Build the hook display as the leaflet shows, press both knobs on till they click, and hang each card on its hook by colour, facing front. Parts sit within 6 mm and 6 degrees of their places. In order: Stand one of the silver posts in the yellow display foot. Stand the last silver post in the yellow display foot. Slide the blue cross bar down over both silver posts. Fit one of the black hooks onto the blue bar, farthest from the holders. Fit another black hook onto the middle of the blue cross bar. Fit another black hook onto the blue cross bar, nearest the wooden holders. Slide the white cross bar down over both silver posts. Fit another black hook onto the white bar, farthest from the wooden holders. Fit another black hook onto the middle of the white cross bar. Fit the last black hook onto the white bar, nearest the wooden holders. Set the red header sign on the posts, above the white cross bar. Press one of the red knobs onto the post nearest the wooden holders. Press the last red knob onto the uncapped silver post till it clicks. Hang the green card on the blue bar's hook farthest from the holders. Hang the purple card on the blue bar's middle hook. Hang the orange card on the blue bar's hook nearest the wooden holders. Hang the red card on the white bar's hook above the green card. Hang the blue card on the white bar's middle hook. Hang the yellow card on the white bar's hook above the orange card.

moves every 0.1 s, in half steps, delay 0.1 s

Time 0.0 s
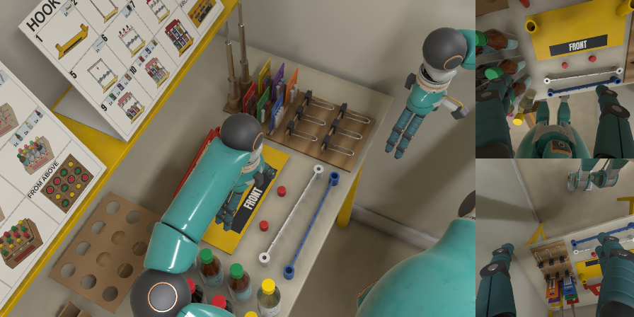C558 R578735415501600500432501427126t500425646i512574647m488574647e645707427 L491746382501600501568499574126t500575645i512426647m488426647e459700315

hold
R500494500 L500494500
R501482498e505478493 L500480500e499498502
R501466498502500501500e509458488 L503462499502500501500e501488503
R501452498e514438480 L503448499e506474502
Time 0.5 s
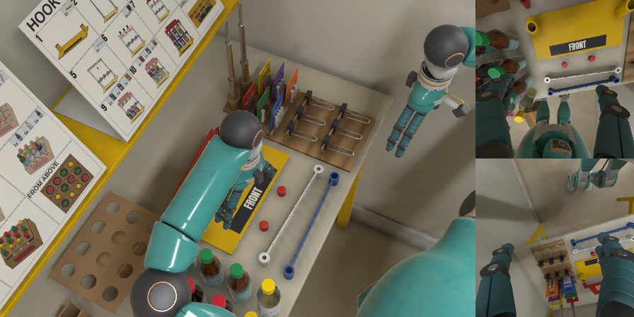C558 R578733415501600500432501427126t500425646i512574647m488574647e645705426 L491744382501600501568499574126t500575645i512426647m488426647e459700315

R503448499501500503500e516430474 L501448498501500503500e508468501
R503448499e520426471 L501450498e511464498
R501454498e518422469 L502454501e512458496
R501456498500500500500e518416464 L500454500e514456492
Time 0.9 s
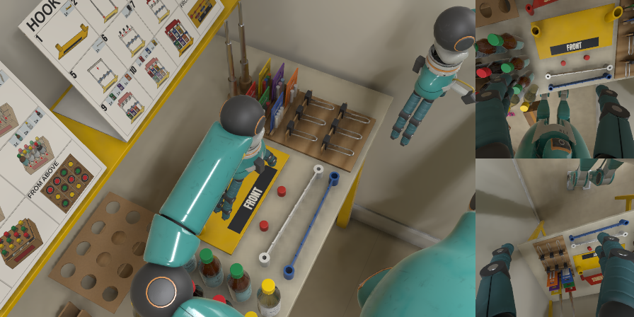C558 R579721415499600501432500427126t500425646i512574647m488574647e649690421 L491731382499600502568499574126t500575645i512426647m488426647e460693315

R501454498e518412460 L501452498502500501500e516454491
R501454498502500501500e517408455 L501452498e519452490
R500458500e513410454 L501460498e523454490
R500462500e509412454 L500466500e525460490
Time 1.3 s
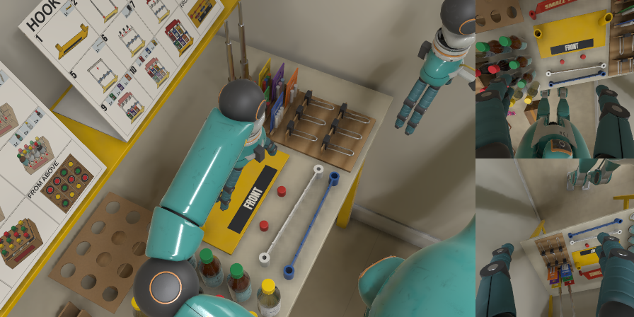C558 R579711414499600502432501427126t500425646i512574647m488574647e652671412 L491721382499600503568499574126t500575645i512426647m488426647e464683313

R497468501e503412454 L499470502498500499500e530464490
R496478505498500499500e494412453 L497482501e533470491
R495494507497500497500e488444474 L495502502497500497500e523490496
R494506504 L497512503
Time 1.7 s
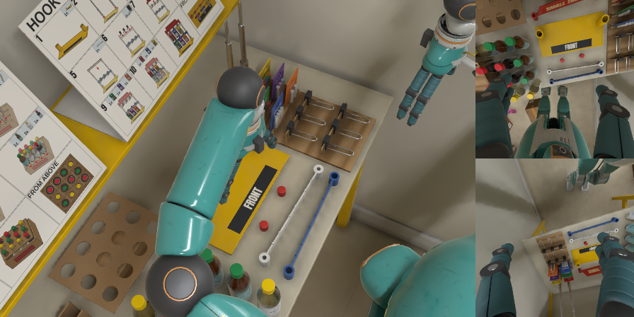C558 R579705415500600501432501427126t500425646i512574647m488574647e652651402 L491715382499600502568499574126t500575645i512426647m488426647e470675311

L497514503
hold
hold
hold
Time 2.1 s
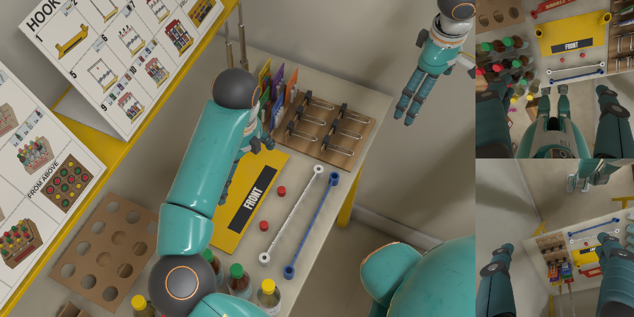C558 R578706415501600500432501427126t500425646i512574647m488574647e651649402 L490718383501600501568499574126t500575645i512426647m488426647e471676311

B500500506
B501498520
B502496538
B503495553
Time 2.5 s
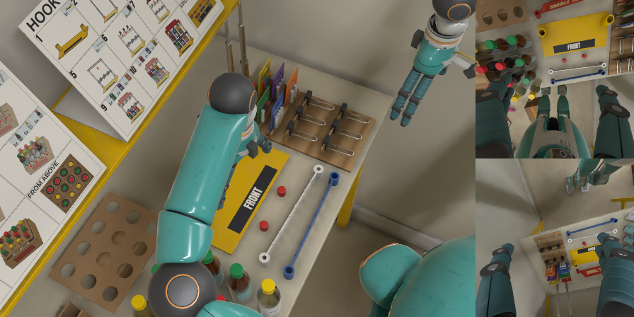C558 R574706415501600501435501424126t500425646i512574647m488574647e649649403 L488717379501600501565499576126t500575645i512426647m488426647e471676309

B503495560
L500498500 B503495559
B503496549
B502497534
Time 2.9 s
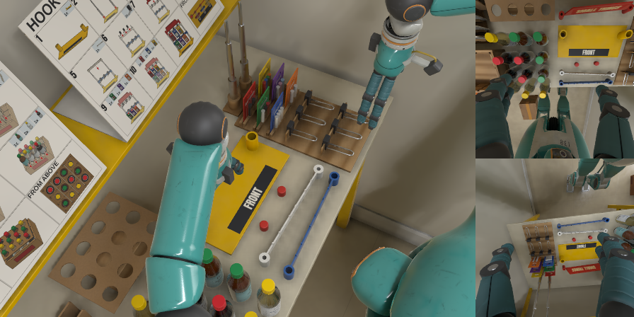C558 R555706415501600501449501414126t500425646i512574647m488574647e632649416 L477717365501600501551499586126t500575645i512426647m488426647e472676293

B501499515
hold
hold
hold
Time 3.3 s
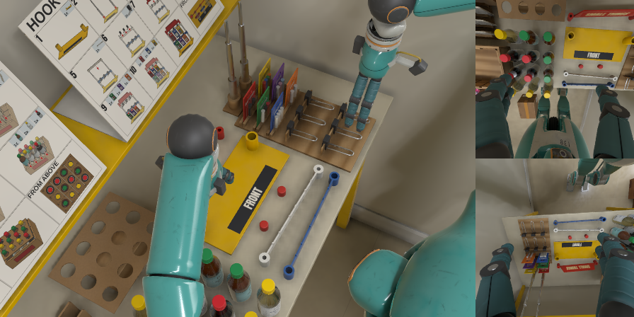C558 R551706415501600501452501412126t500425646i512574647m488574647e625649420 L474717361500600501547499588126t500575645i512426647m488426647e473676288

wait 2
R500500500 L500500500
R499500502500502500500
R497502507501508503500
R495506513503512503500
